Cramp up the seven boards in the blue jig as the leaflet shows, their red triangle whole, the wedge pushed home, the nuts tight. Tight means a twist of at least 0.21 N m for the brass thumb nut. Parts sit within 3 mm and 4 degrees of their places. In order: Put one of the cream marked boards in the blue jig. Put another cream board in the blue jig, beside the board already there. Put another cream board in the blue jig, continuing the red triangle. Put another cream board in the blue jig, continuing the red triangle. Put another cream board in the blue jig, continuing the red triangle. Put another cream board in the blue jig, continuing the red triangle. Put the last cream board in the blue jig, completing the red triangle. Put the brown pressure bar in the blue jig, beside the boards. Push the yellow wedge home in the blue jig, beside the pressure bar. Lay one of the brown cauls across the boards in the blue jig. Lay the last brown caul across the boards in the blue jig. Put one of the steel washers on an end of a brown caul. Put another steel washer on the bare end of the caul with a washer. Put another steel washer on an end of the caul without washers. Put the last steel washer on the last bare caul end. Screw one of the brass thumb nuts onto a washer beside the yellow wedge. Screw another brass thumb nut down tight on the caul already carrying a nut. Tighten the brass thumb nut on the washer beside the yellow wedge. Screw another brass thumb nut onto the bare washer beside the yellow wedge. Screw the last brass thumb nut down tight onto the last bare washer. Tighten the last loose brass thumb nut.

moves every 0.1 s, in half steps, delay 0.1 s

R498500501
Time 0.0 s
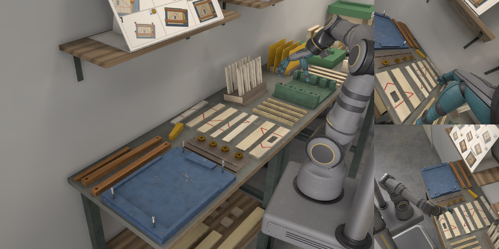C532 R595637548500600500412500547080t513490603i518589604m503590605e613585460

B502503494
B508512480
B517522461
B524531446
B527534439
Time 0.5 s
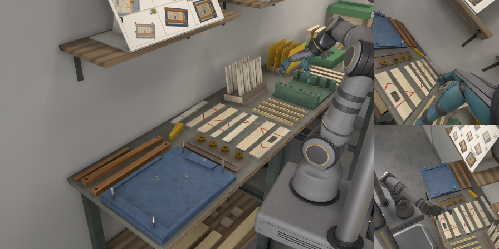C532 R595637545500600500417500555080t513490603i518589604m503590605e605585457

B525532442
B520525453
B512515472
hold
hold
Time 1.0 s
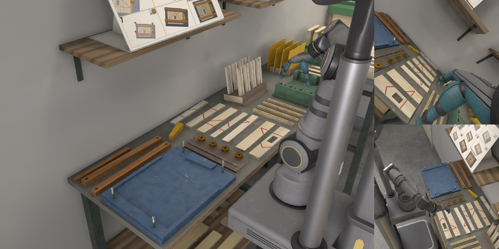C532 R594637541500600500425500566080t513490603i518589604m503590605e593585452

hold
hold
hold
R498506501
R498520501e500518500
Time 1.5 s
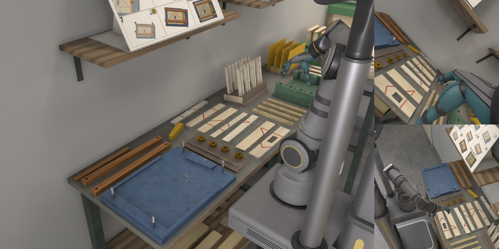C532 R595637542500600500424500566080t513490603i518589604m503590605e593585453

R498538501e500536500
R499554503e500552500
R499560503e500558500
R499554503e500558500
R498540501e500548500
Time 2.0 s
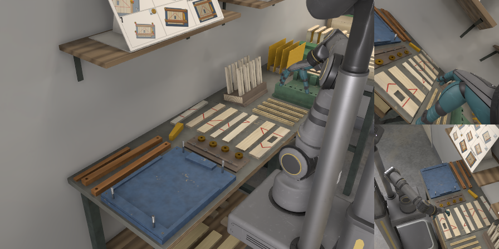C532 R595645542500600500424500566080t513490603i518589604m503590605e593592453

hold
hold
hold
hold
R481520511t500505501i500495501m500494500
R461538521t500511501i500489501m500489500
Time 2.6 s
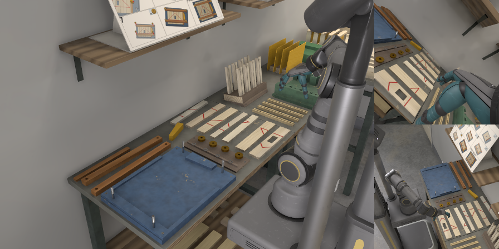C532 R595649542500600500424500566080t513490603i518589604m503590605e593598452

R434564535500498500500t500511501i500487501m500488500
R418578542500496500500t500512500i500489500m500488500
R408590548t500511500i500489500m500488500
R404594550500496500500t500511500i500491500m500489500
R403594551t500510500m500497500
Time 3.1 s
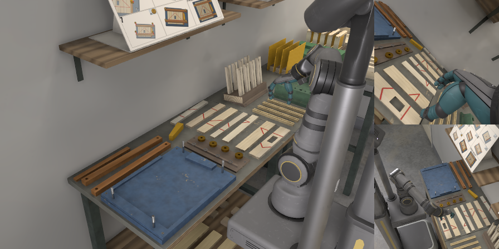C532 R581662549500600499423500564050t513507605i518570606m503570605e585597462

R404594550502496499500t500501500i500499500m500499500
R408592548t500501500i500498500m500498500
R414590547t501514498i500489498m500493499
R426580540501498502500t500501500i500499500m500498500
R438570533501498502500
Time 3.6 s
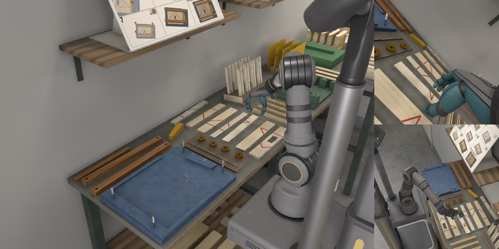C532 R565679557501600500422501563036t513516605i518563605m503565605e571600474

R456556524
R472542515i500502500
R486526508
R493514504
hold
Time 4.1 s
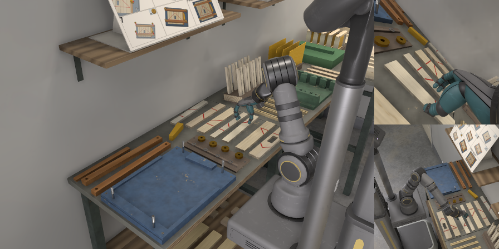C532 R556690562500600500421500562039t513513605i518565606m503565605e564604482

hold
R500500500
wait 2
R497520499
R495538499500498500500
R495548499
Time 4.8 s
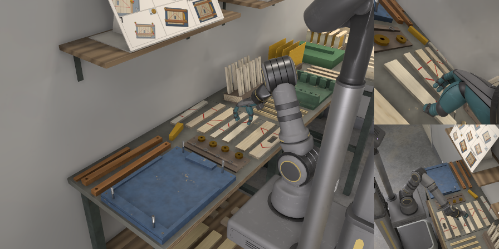C532 R555692562500600500421500562039t513513605i518565606m503565605e563605483

R497544499
R500528500
hold
hold
hold
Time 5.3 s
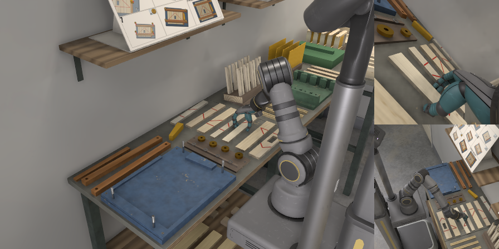C532 R555699562500600500421500561039t513513605i518565606m503565605e562607486

hold
Rt500506500i500495500m500495500
hold
Ri500495500m500495500
Rt500505500i500494500m500495500
Rt500505500i500494500m500495500
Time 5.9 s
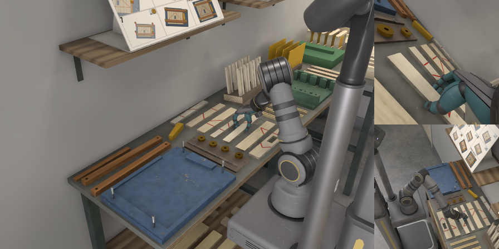C532 R555699562500600500421500561029t513518605i518560606m503560605e562607486

Rt500501500i500499500m500499500
Rt500507498i500496499m500498499
Rt501513497i500493498m500497499
Rt501517495i500490497m500495498
Rt501515496
R498484501t501516496i499489497m500494498
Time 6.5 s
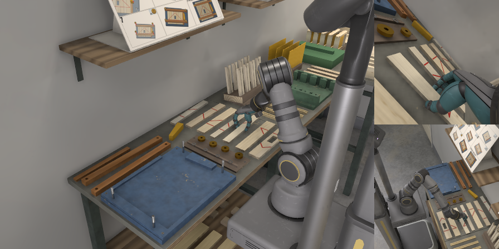C532 R555699562500600500421500561025t513520604i518558605m503558605e562607486

R498456501
R491422496500504500500
R477394486500508500500
R453392472500516500500
R426408454499526498500
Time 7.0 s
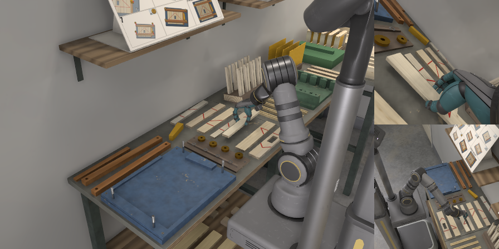C532 R554689561500600500422500562025t512520604i518558605m503558605e564603480

R403438439499534498500
R388466430499538498500
R382486428500540500500
R382494431499540503500
R383496430501540502500
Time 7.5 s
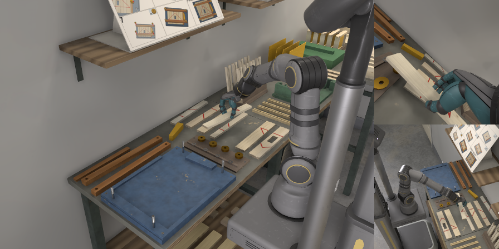C532 R534677548502600499439502579025t512520604i518558605m503558605e578597463

R384496427501542502500
R383498421501546502500
R386498415501548502500
R389498408501552502500
R394498400501552502500
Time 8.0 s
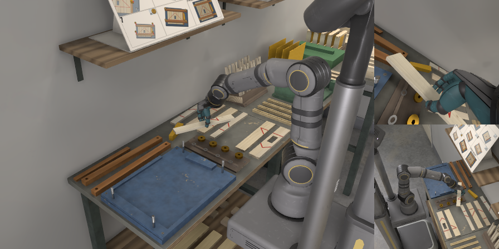C532 R513677534501600499462501592025t512520604i518558605m503558605e576597461

R400500395501552502500
R407500388501552502500
R413500382501550502500
R422500377500550500500
R427500371500550500500e423526465
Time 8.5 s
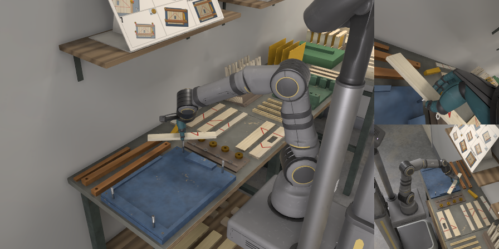C532 R493677513500600500496500600025t512520604i518558605m503558605e564599459

R439500367500550500500
R444500363500550500500
R450500362500548500500
R453500360497546499500
R456502361497544499500
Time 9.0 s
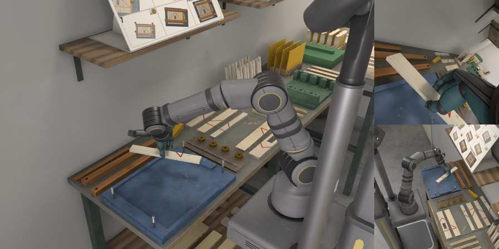C532 R479677483500600501533499594025t512520604i518558605m503558605e546606450

R456504361497542499500
R460516368500540500500
R463528380500536500500
R472548407500530500500
R482558439498524501500
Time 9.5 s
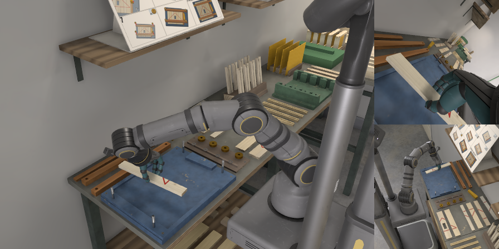C532 R472678459500600501557500582025t512520604i518558605m503558605e536616443

R490558468
R497546488
R498528497
hold
R501504502
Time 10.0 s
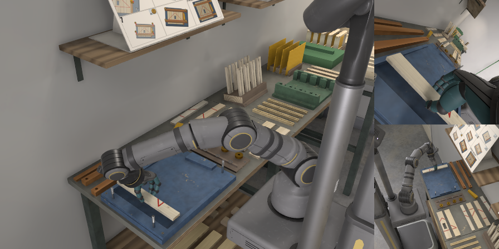C532 R469689451500600500565500576025t512520604i518558605m503558605e530623440

hold
R501500502
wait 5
R500498504
hold
hold
R502498503
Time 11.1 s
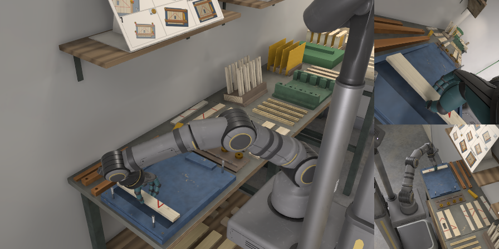C532 R469689451500600500565500576025t512520604i518558605m503558605e530623440

hold
hold
hold
R495506503504500500500
R491512505506500499500
R491518505507500500500
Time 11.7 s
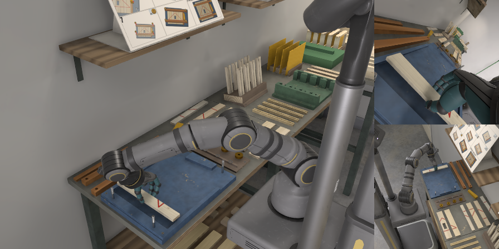C532 R469690451500600501565500576025t512520604i518558605m503558605e530623440

R495518503504500500500
R500516500
R502512499
R502510499499500498500
R501510502498500497500
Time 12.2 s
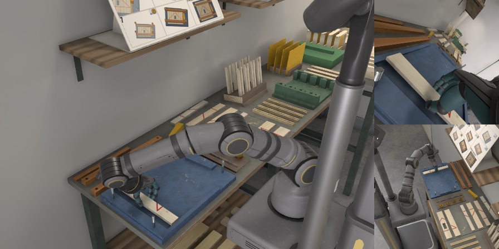C532 R468693451500600503565497576025t512520604i518558605m503558605e528626439

R501508502
R499506503496500498500
hold
hold
hold
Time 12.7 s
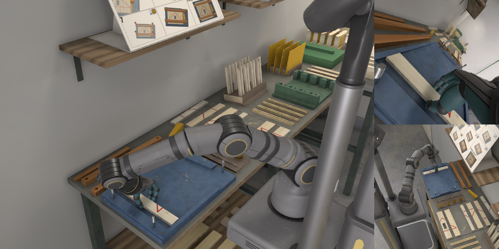C532 R468694451502600502565498576025t512520604i518558605m503558605e527627439

Rt502512497i500492498m500495498
R501498502t501504499i500497499m500498499
Rt500499500i500501500m500501500
R501498502498500501500t500499500i500501500m500502500
R502496503491502508500t500499500i500502500m500502500
R502492503480502517500t500498500i500502500m500503500
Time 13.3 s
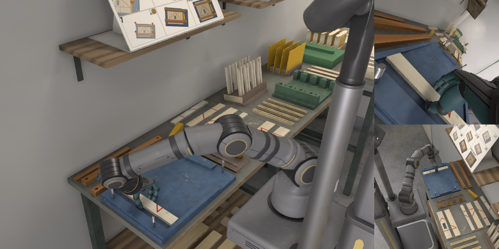C532 R468694451502600502565498576028t512518605i518559605m503559605e527627440

R502490503472500524500t500497500i500503500m500503500
R500490500472500526500
R493492492479500520500t500499500
R487496487
R484498481493500504500
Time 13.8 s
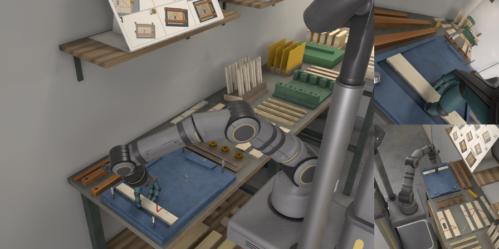C532 R468693451488598486564518575034t512516605i518562605m503563605e533619443

R485500483
R490498487
R493498492
hold
hold
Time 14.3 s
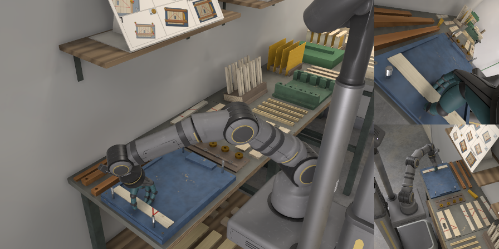C532 R465693447487598484564521574035t512516605i518563605m503564605e531620443

hold
Ri500498500m501498500
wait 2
R502496503t500494500i500504500m500504500
R504488507m500505500
R505462509i500505499m500505499
R506436517500498500500i500502500m500502500
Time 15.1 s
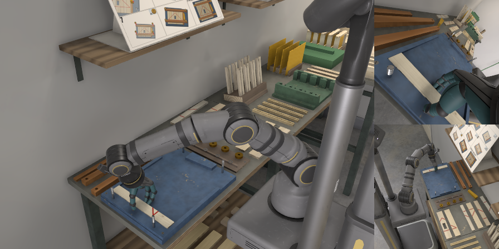C532 R465692447487598484564521574044t512511605i518567606m504568606e532620443

R507428547502484499500
R510436583503470498500
R515458615507456496500
R518476631507452496500
R518490636507448496500
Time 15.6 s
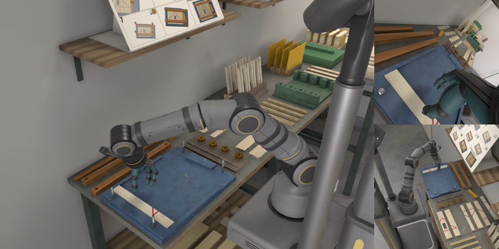C532 R466681457489598483554520582046t512510605i518569606m504569606e536614447

R519498638507448496500
R518498636508448498500
R520500635508448498500
R523498635507450500500
R527498635507448500500
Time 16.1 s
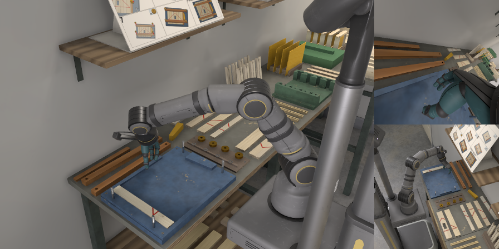C532 R470680484497599486522515596046t512510605i518569606m504569606e543608454

R535498635507448500500
R541498634507448500500
R549498636507450500500
R558498636508450502500
R567498635508450502500
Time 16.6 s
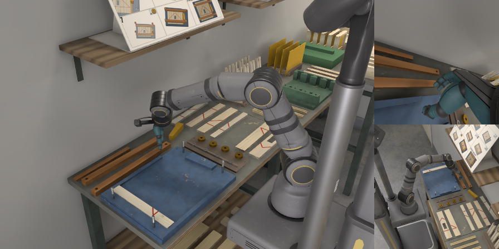C532 R477680511502599490487510599046t512510605i518569606m504569606e550604462

R575498632507452503500
R584500629507454503500
R589498626507456503500
R598498621507458503500
R604498615507460503500
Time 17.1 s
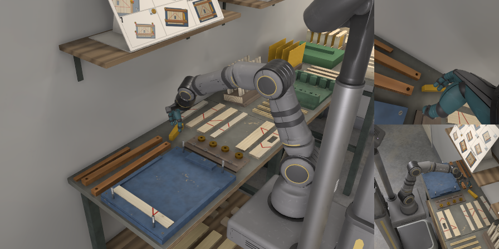C532 R491680537503600495456506589046t512510605i518569606m504569606e558602469

R609498612505464504500
R611498608504468502500
R613498607504470502500
R612500605504472502500
R610504602504474502500
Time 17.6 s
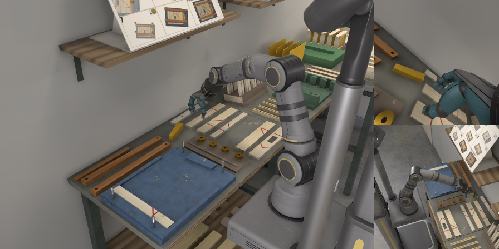C532 R512680560502600498435503576046t512510605i518569606m504569606e567603480

R604512596504478502500
R582532574503484501500
R557552552501490502500
R528558527500494500500
R513552513
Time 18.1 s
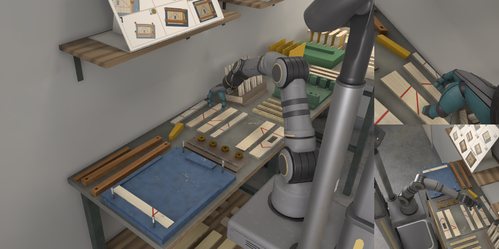C532 R530684577500600500425500566046t512510605i518569606m504569606e574608492

R504534502
hold
R500506500
R500502500
hold
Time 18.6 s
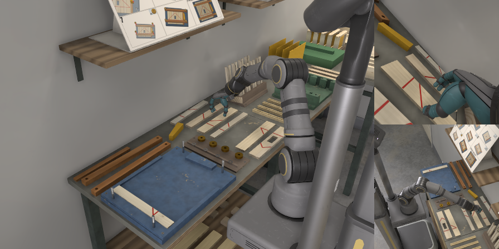C532 R532691578500600500424500565046t512510605i518569606m504569606e575611496

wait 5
R499500498
hold
hold
hold
R500520500
R502538499
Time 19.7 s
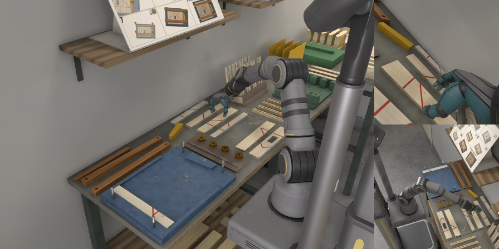C532 R532691578500600500424500565046t512510605i518569606m504569606e575610496

R502548499
R501544497
R500528500
hold
hold
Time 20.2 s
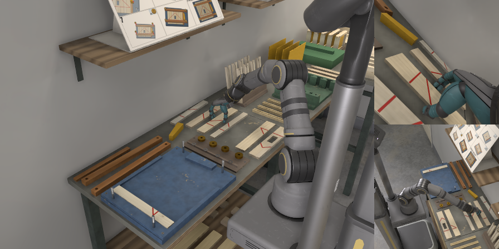C532 R532698578500600500424500565046t512510605i518569606m504569606e576613499

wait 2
Rt500506500i500495500m500495500
hold
Ri500495500m500494500
Rt500504500i500494500m500494500
Rt500499500i500494500m500499500
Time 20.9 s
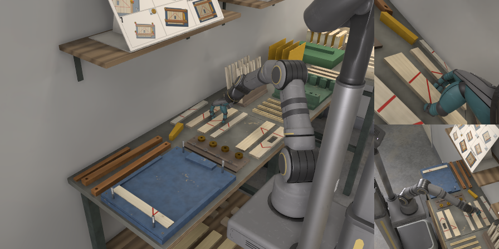C532 R532699578500600500424500565037t512514605i518564606m504564606e576613499

Rt501504499i500497499m500499499
Rt501511498i500496499m500498499
Rt502518497i500493498m500495499
R499484498t501516497i499491498m500495499
R499456498i499489498m500493498
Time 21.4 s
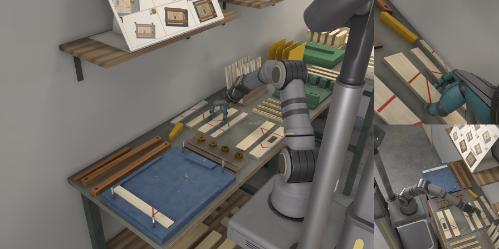C532 R532699578500600500424500565034t513516604i518562605m504563605e576613499

R494422490500498500500
R488394477500492500500t501515497
R475390450500482500500i500490498
R461408419500472500500
R447438392500464500500
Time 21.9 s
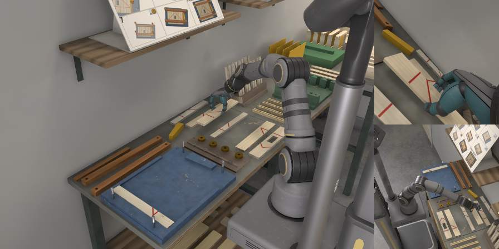C532 R530682573500600500421500561034t513516604i518562605m504562605e575606489

R438468376498458501500
R434486370498454501500
R433498365498450501500
R433500365500450500500
R434502367499448498500
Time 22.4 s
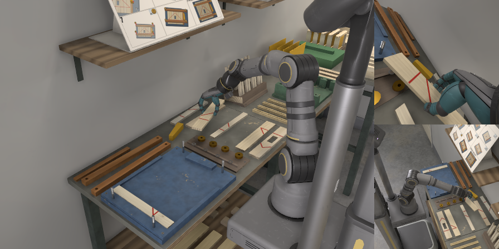C532 R519676552500600501408500539034t513516604i518562605m504562605e575601478

R435500369499448498500
R436502370497448499500
R436500370498448501500
R438500374498450501500
R437500375498450501500
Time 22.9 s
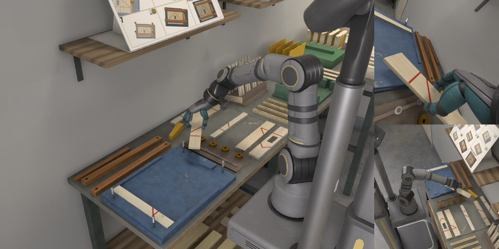C532 R506677525500600501400500505034t513516604i518562605m504562605e574598469

R437500375497450499500
R436500373499448498500
R437500372500448500500
R436500370500448500500
R435500369498450501500
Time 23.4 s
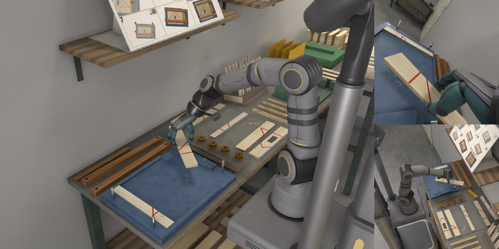C532 R493677497500600501406501466034t513516604i518562605m504562605e572598465

R434500367498450501500
R434500367498452501500
R436506370498454501500
R440518377498458501500t500515497m500494499
R449534395498464501500
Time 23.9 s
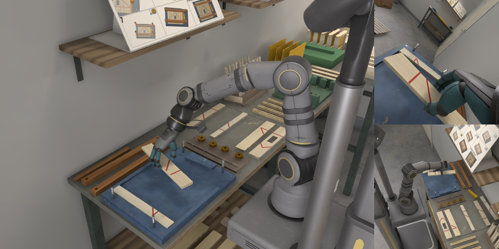C532 R481677473500600501420501440034t513516604i518562605m504562605e568599468

R460552421500470500500
R476558452500478500500
R487554475
R497540490
hold
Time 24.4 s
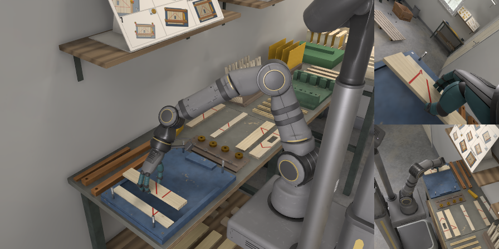C532 R473686458501600500434501425034t512516604i518562605m504563606e558604475

R501510502
hold
hold
R499500503
hold
hold
